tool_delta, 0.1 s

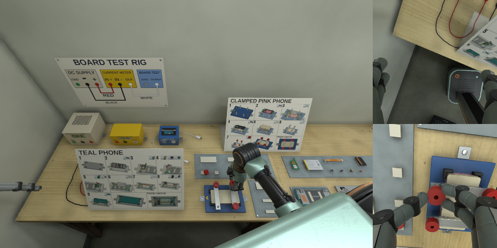R 208 761 315, 0 100 0, 16 0 -99, 17, tips 0 -18 145, 12 17 146, -12 17 146. L -524 524 172, -6 98 16, 94 0 34, 126, tips 0 75 145, 12 -74 147, -12 -74 147. Base. Head -20 49. Camera 833, 0 76 65, 100 0 0

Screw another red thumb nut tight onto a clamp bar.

R499501503500500500485t500511495i500491497m500490497 L500500500500500500500 B500500500 E501500
